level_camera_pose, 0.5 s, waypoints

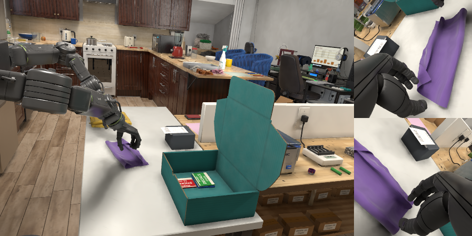R -153 441 937, 1 100 1, 76 -1 65, 31, tips 13 19 104, 18 61 106, 3 63 105, -11 63 102, -24 65 92. L -260 444 1129, 1 100 0, -99 1 16, 28, tips 12 -19 105, 17 -60 106, 3 -59 105, -11 -60 102, -23 -62 92. Base. Camera 1302, 3 31 95, 100 -9 0
R462610484501600501576499565031t500500500i500500500m500500500r500500500l500500500 L435611532501600500401501516028t500500500i500500500m500500500r500500500l500500500 B500500500

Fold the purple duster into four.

R460620485501600501583498555026t500501500i500499500m500498500r500496500l500497500 L436620525502600501407502463028l500501500
